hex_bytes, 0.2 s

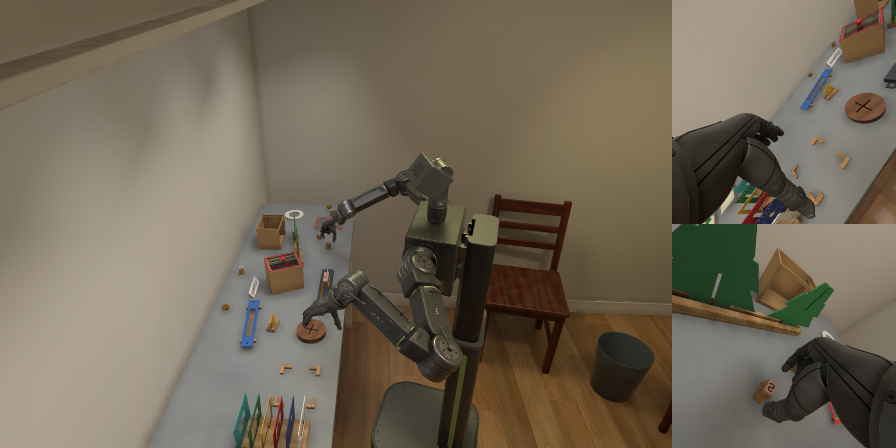R -55 1157 1853, 0 100 0, -82 0 57, 30, tips 13 10 105, 13 69 106, 5 37 63, -8 34 55, -18 33 50. L -54 951 1044, 0 100 0, 94 0 -34, 81, tips 13 10 103, 18 -89 104, 3 -90 105, -11 -90 102, -24 -88 86. Base. Camera 2079, -1 50 86, 100 2 0

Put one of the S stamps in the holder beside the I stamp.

80780A8088008008009E5800800800800800800800800800800800800800800800800800800800800800000800800800800800800800800800800800800800800800800800800
